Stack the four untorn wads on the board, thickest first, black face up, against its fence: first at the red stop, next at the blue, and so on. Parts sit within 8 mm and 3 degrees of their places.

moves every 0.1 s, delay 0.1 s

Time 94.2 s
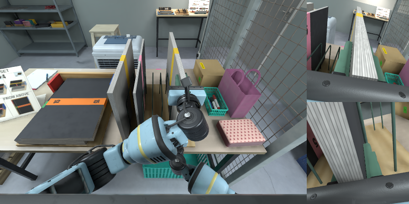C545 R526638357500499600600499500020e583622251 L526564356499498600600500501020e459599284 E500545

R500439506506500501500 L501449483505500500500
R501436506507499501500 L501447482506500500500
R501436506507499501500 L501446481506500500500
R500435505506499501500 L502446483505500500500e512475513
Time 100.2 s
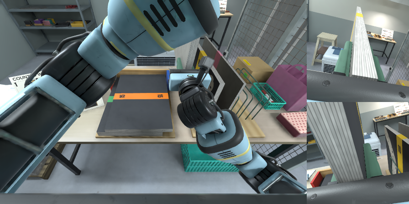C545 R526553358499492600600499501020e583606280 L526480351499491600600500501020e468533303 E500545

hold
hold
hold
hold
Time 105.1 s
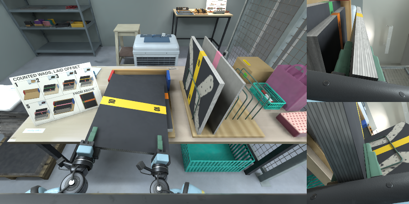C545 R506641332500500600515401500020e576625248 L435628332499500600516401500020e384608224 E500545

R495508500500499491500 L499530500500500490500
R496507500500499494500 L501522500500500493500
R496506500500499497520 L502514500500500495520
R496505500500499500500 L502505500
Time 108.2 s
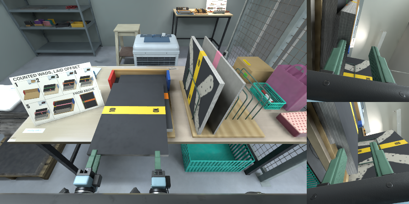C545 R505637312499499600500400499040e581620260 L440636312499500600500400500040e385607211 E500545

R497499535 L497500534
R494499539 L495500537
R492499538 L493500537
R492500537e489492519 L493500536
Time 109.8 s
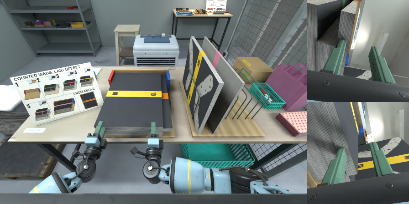C545 R500637348500501600500400501040e572612276 L435636348499501600500400501040e391613235 E500545

R502504480501499508500 L508488478501500507500
R504506471500500512500 L514480470501500512500
R506506473500500516500 L520473472501500516500
R507507479501500518500 L524471478500500518500
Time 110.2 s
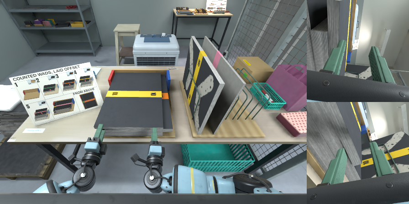C545 R502639337499500600517402501040e576616269 L441628337499500600517401500040e389612228 E500545

R508508484500500518500 L526471483500500519500e502501502
R508508487500500518500 L528471486501500519500e506504506
R509507490500500519500 L530470489501500519500e512508510
R509507492500500519500 L532471492500500518500e517511513
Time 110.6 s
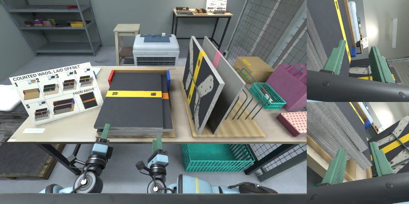C545 R505642332498500600541409501040e578618265 L452616331499500600541409500040e390612229 E500545

R510506495500501518500 L533472495500500518500e521512516
R510507496500500518500 L535472497501500519500e526512519
R510507498500500519500 L537473498501500519500e531513522
R511507500500500519500 L538474499500500519500e534512524
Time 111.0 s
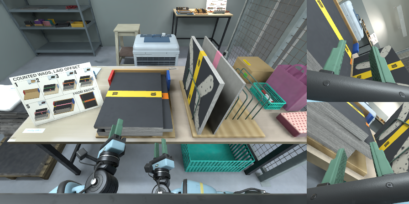C545 R509644329498500600564424501040e582619261 L467604329499500600564423501040e399617235 E500545

R511507500500500518500 L539476500500500519500
R511505500500500518500 L541475500501500519500
R512506500500500518500 L543478500500500519500
R513505500500500519500e509498498 L544479500500500519500
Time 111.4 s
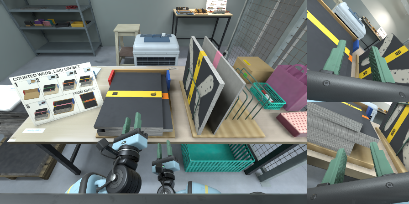C545 R515648329498500600585447501040e586619258 L486593329498500600585447501040e420623249 E500545

R513505500500500519500 L545480500500500518500
R513504500500501518500 L545480500500500518500
R513505500500501518500 L546482500500501519500e544492524
R513503500500500518500 L546484500500501519500e543489522
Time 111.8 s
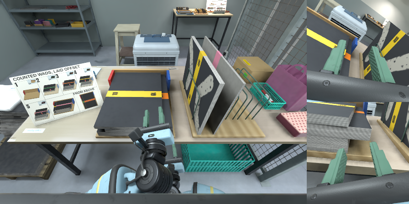C545 R520649329499500600595470501040e589619257 L503585329498500600595469502040e436622256 E500545

R513504500500500517500 L545486500500500517500e542488518
R512503500500500516500 L542487500500500516500
R509503500500500513500 L532490500500500513500
R506501500500500509500 L522493500500501509500
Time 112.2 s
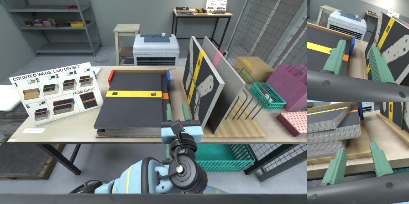C545 R525651329499500600600496501040e593618254 L523579329498500600600497502040e457616265 E500545

L510497500
R500500500500500501500 L503500500
L500500500500500500500
L500500500
hold
Le497495509
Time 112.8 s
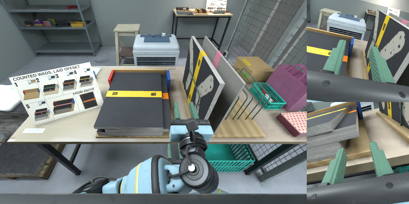C545 R526651329499500600600500501040e594618254 L526578329499500600600500501040e459615266 E500545

Le494491517
Le493489519
hold
hold
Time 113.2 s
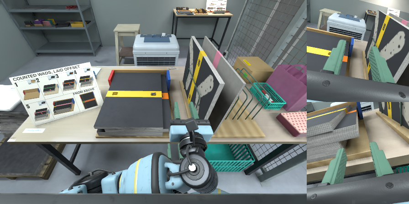C545 R526651329499500600600500501040e594618254 L526578329499499600600500501040e457611272 E500545

L500501500
hold
hold
B500499500
B501496500
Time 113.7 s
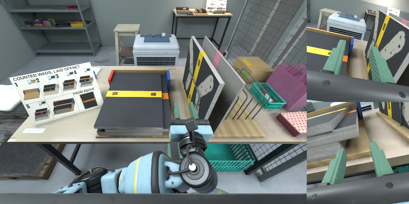C545 R526651329499500600600500501040e594618254 L526578330499500600600500501040e457611272 E500545

B502491500
B503485500
R502500501 B504481500
B505477500
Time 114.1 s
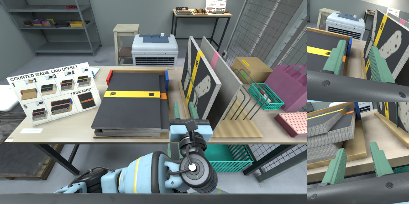C545 R526651330499500600600500501040e594618254 L526578330499500600600500501040e457611272 E500545

B505474500
B506470501
B507467501
B507465500
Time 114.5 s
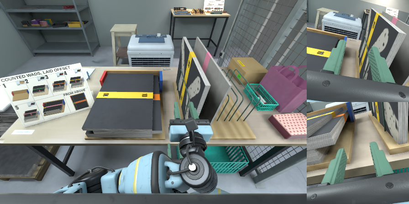C545 R526651330499500600600500501040e592618254 L526578330499500600600500501040e455611272 E500545

B507464500
B508463500
B508463500
B507463500
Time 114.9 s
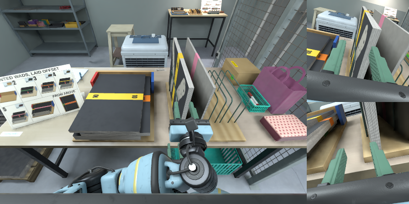C545 R526651330499500600600500501040e594618254 L526578330499500600600500501040e457611272 E500545

B507465501
B507466501
B507468500
B506471500
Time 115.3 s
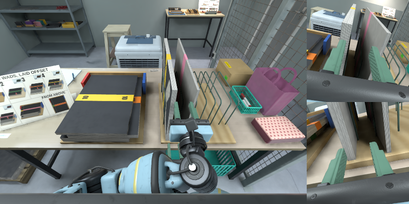C545 R526651330499500600600500501040e594618254 L526578330499500600600500501040e457611272 E500545

B505475500
B504479500
B503483500
B503487500
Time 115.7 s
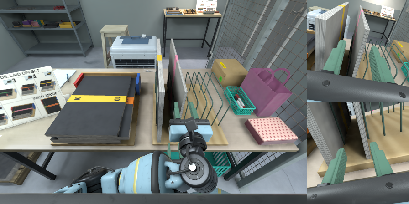C545 R526651330499500600600500501040e592618254 L526578330499500600600500501040e456611272 E500545

B502492500
hold
hold
hold
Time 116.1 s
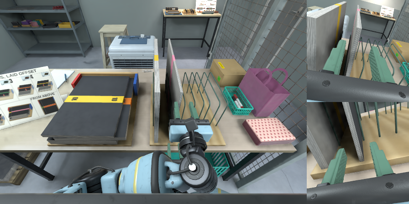C545 R526651330499500600600500501040e594618254 L526578330499500600600500501040e457611272 E500545

hold
hold
R500500509 L501500509
R500499519 L501500518
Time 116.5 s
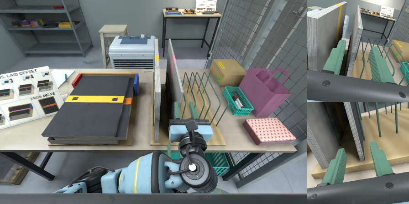C545 R526651330499500600600500501040e593618254 L526578330499500600600500501040e457611272 E500545

R500499528 L501500528
R500500533 L501500533
R500499536 L501500536
R500500536 L500500537
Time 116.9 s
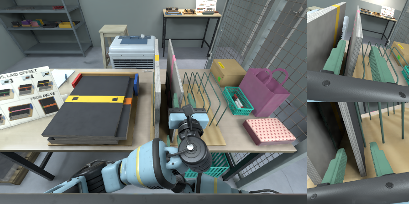C545 R526651345499499600600500501040e590617261 L527578344499500600600500501040e457607277 E500545

R500500534 L500500534
R500500530 L500500530
R500500523 L500500522
R500500515 L500500514
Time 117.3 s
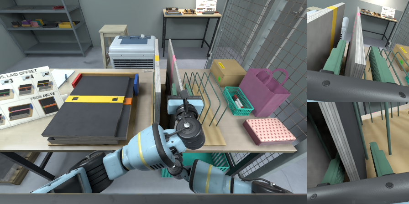C545 R526651357499499600600500501040e586615266 L526578357499500600600500501040e457604281 E500545

R500500507 L500500507
hold
hold
R500499502500500500460 L500500501499500500460
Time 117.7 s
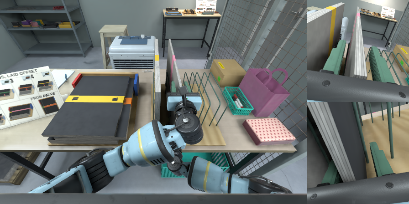C545 R526651359499500600600500501040e584615268 L526578359499500600600500501040e457603282 E500545

hold
hold
R501500502
R500500502
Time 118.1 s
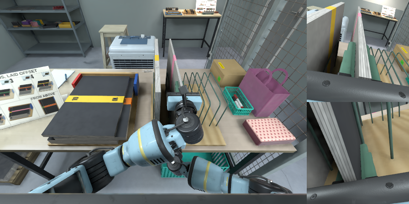C545 R526651359499500600600500501010e584615268 L526578359499500600600500501010e457603282 E500545

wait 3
R500493502e504496504 L500496498501500500500
R500485503e507495505 L500490496
R500473503501500501500e512494504 L501478495502500500500
R500463503502500501500 L502468492503501500500
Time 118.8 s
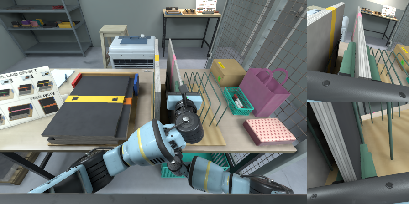C545 R526648358499500600600499501010e587613268 L526575359499501600600500501010e458602283 E500545

R500453503503500501500 L501459491
R500447504504500500500 L501452490504500499500
R501442504504500500500 L501448489505500499500
R501439503504500500500e514486510 L501445488505501499500
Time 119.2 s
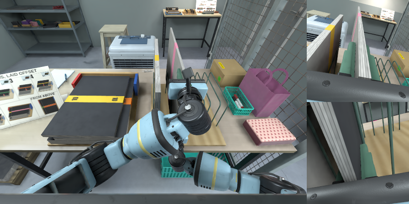C545 R526630358499498600600500501010e593610269 L526557357499498600600501501010e462595287 E500545

R500438503504500501500e513485512 L501444488505501499500
R500438503504499501500e511485513 L501444489e508468518
R500439503503499500500 L501445492503500499500e506461521
R501437503 L502444494e505456521
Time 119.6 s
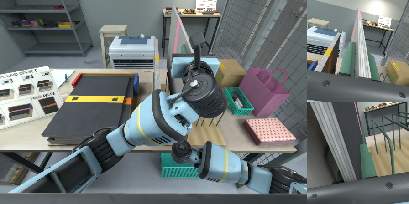C545 R526607358499495600600499500010e598605274 L526534354499495600600500501010e466581295 E500545

R500438503 L501444495e505454518
R500439502 L501445495e503453516
R500437502 L501443495e502449513
R501438502 L502444495e499446510
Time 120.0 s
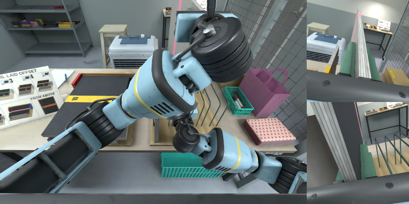C545 R526583359500494600600499500010e599598281 L526510354499494600600500501010e468560302 E500545

R500442501 L501448495e497447507
R500447501 L501453495e496452504
R500455501 L501460495e497460501
R500461501 L501466495e497467499
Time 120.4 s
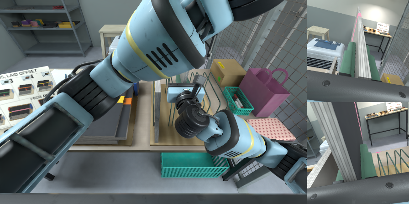C545 R526565359500495600600500500010e598592287 L526492354499495600600500501010e467543304 E500545

R500470501 L501476495e498477498
R501478501 L501483495
R501486501
L502497496
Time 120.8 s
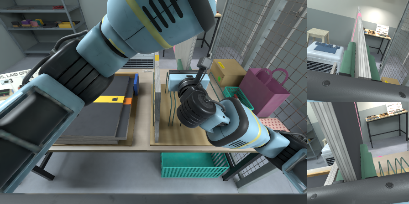C545 R526554359500494600600499500010e596587291 L526481354499494600600500501010e466532303 E500545

L502498496502501500500
R500493500
R500493500 L501498495
B499503500
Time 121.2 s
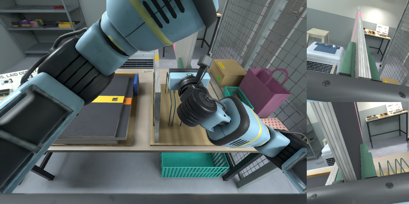C545 R526554359500494600600500500010e596587291 L526481354499494600600500501010e466532303 E500545

B499507500
B498511500
B497515500
B496519500
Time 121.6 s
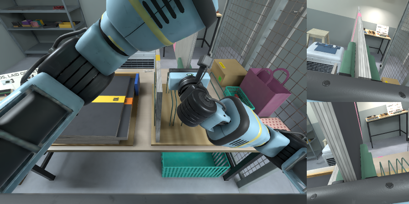C545 R526554359500494600600500500010e596587291 L526481354499494600600500501010e466532303 E500545

B495523500
B495526500
B494529500
B493532501
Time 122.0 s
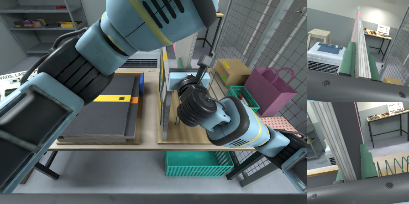C545 R526554359500494600600500500010e594587291 L526481354499494600600500501010e464532303 E500545

B493534501
B493536500
B493537500
B492538500
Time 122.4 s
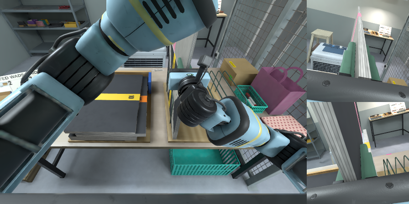C545 R526554359500494600600500500010e594587291 L526481354499494600600500501010e464532303 E500545

B492538500
B492538500
B493536500
B493535500
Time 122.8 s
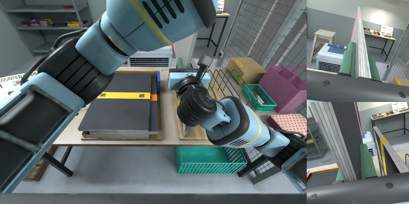C545 R526554359500494600600500500010e596587291 L526481354499494600600500501010e466532303 E500545

B493533500
B494531501
B495528501
B495525500
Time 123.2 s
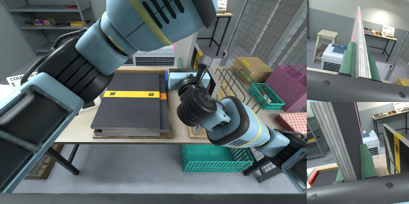C545 R526554359500494600600500500010e596587291 L526481354499494600600500501010e467532303 E500545

B496521500
B496517500
B497513500
B498509500
